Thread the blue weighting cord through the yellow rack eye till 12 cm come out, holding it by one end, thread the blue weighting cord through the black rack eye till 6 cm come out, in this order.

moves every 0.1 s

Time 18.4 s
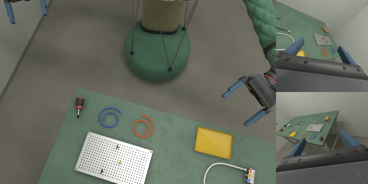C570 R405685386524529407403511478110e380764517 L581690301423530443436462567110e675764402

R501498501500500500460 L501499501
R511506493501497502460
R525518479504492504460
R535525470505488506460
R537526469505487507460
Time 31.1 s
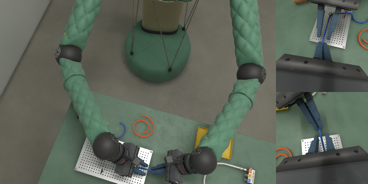C570 R510744258561573469473483405022e425743384 L517743257429569487516534593005e628743361

hold
R499498501
hold
hold
hold
R501499503
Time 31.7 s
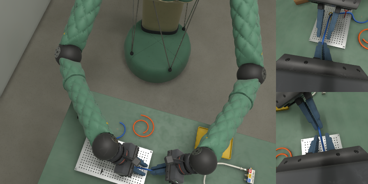C570 R510744258561573469473483405022e425743384 L517743257429569488516534593005e628743361

R501499504500500501478
hold
hold
hold
hold
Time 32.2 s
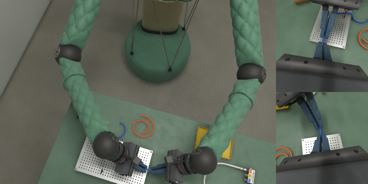C570 R510744259561573469473483405005e425743384 L517743257429569488516534593005e628743361

hold
hold
hold
L500498501499500500517
hold
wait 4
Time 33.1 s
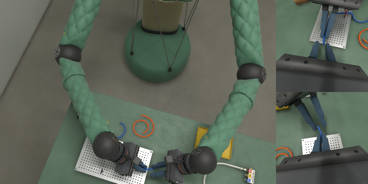C570 R510744259561573469473483405005e425743384 L517743257429569487516534592022e628743361

R493497502 L501498501
R480494503 L502497501
R468492502 L497496499501500500500
R462491498e492496502 L486496497502500500500
R461491497 L476497495503500499500
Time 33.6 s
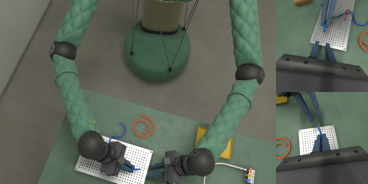C570 R498742259561573469473482405005e419742387 L515742256428569488516533593022e626742360

R462494500500501500500 L471499494503500499500
R464495504 L471498494503500499500
R465497508500502500500 L471497495504500500500e461489491
R466498510500502500500 L472498496503500500500e463491493
R466498510500502500500 L473500499e467492494
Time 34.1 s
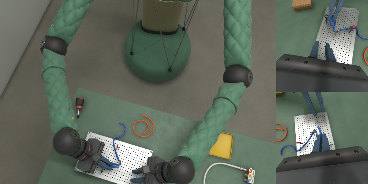C570 R476741261560573467470483406005e409741393 L497742252429570493517526595022e610737355

R467498509 L476500501501499499500
R468499508500502500500 L477501503
R472503506 L477502504
R481507500 L477502505499500501500
R487511495 L477502505
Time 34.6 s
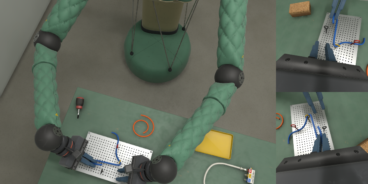C570 R462743263560573466468483407005e401740399 L484744254430571493517526595022e601735354

R491514492 L477502505
R494511493e511504493 L482500504500500500500
L493499502
hold
hold
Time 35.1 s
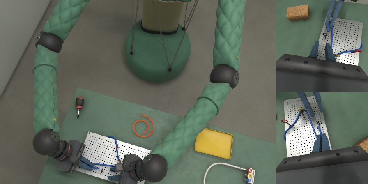C570 R459748261559573466468483407005e402742399 L477745255430571493517526595022e595734354

hold
hold
L500498501
R502498501
R502498501
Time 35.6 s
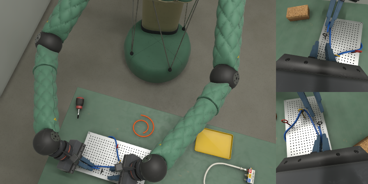C570 R459748261559573466468483407005e402742399 L477745255430571493517526595022e595734354

hold
hold
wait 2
R501498497
R500498495
R500498496
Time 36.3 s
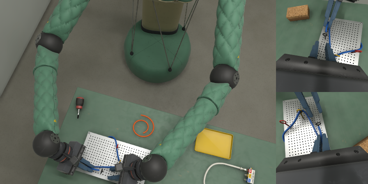C570 R459748259559573466468483407005e403741398 L477745255430571493517526595022e595734354

L502498501
hold
hold
R503498501 L498498502500499500500
R504499501 L495499503500498500500
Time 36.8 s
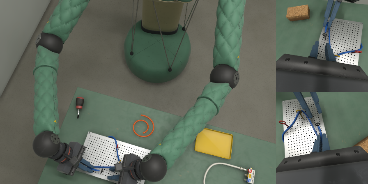C570 R460748259559573466468483407005e403741397 L477745255430571493516526595022e595734354

R506499500 L494499504500498500500
R508498500 L495499503500498500500
R509498500 L496499503500498500500
R509498500 L496499503500498500500
R509498500 L495499503500498500500
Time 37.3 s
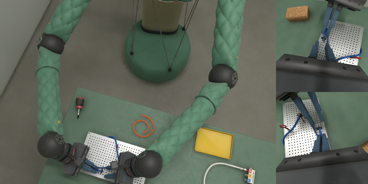C570 R464748258559573466468483407005e405741396 L473746256430571490512525596022e594735354

R508497500 L495499503500498500500
R505498500
hold
R501498501 L501498501
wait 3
L501498501499500500478
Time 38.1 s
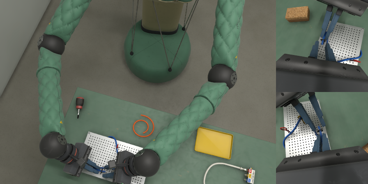C570 R465748258559573466468483407005e406741396 L472746257430571489511525596022e593735354

hold
hold
hold
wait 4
R501498501500500500517
hold
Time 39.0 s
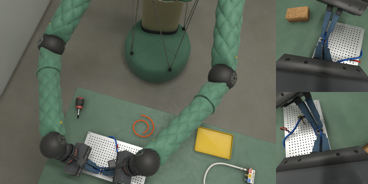C570 R465748258559573466468483407015e406741396 L472746257430571489511526596005e593735355

hold
hold
R498493502 L505498500
R494484504 L512498498e496501501
R489476507500500500538 L518499496501499500500
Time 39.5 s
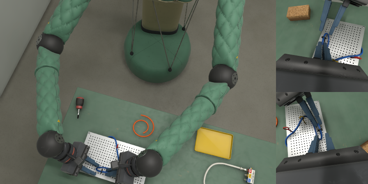C570 R463744259559573466468483407032e405740396 L475746256431571489511526596005e595736355

R486471512 L521500496503499498500
R483468515 L523501495503499497500
R481466518e490492504 L524502494503499496500
R482467518e491493504 L520505495502499497500
R482467519e489490504 L515508496
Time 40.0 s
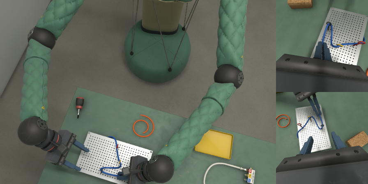C570 R453727267559573466468483407060e396735400 L486749253434575491510521597005e600735354

R486473515e492491502 L510509498
R494487508e500497498
R500496502500500500500
hold
hold
hold
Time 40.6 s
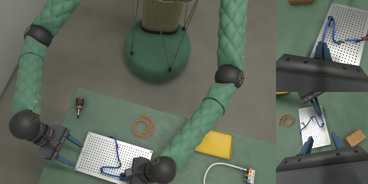C570 R450723270559573466468483407060e393733402 L488751252435575491510521597005e601736354

hold
R502498502 L501498502
hold
R501498501
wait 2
L501498501500500500517
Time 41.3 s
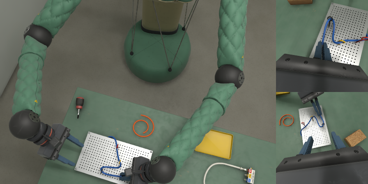C570 R450723270559573466468483407060e393733402 L488751252435575491510521597005e601736354

hold
hold
hold
L502496501
L510487499
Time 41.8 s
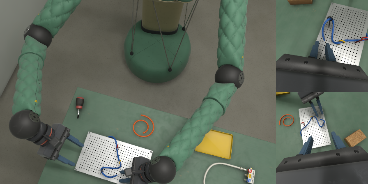C570 R450723270559573466468483407060e393733402 L488751252435575491510521597022e601736354

L518476499500500500538
L522464503
L520456509
L519454512e509489496
L518457512
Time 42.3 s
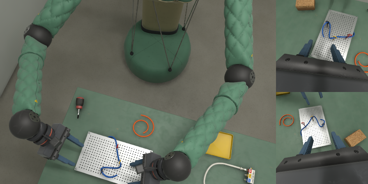C570 R450723270559573466468483407060e393733402 L497735254435575491510521597060e610731353

L512472508
hold
hold
hold
L501498501
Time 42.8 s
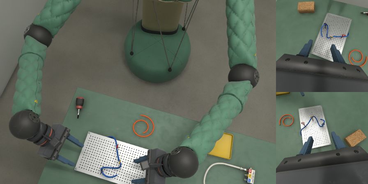C570 R450723270559573466468483407060e393733402 L500726256435575491510520597060e613729352

hold
hold
hold
hold
hold
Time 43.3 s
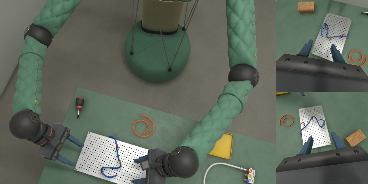C570 R450723270559573466468483407060e393733402 L500726256435575491510521597060e613729352

hold
hold
hold
hold
hold
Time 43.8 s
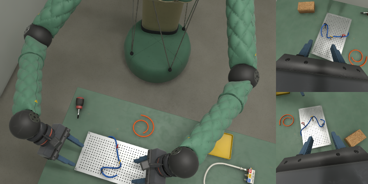C570 R450723270559573466468483407060e393733402 L500726256435575491510520597060e613729352

done
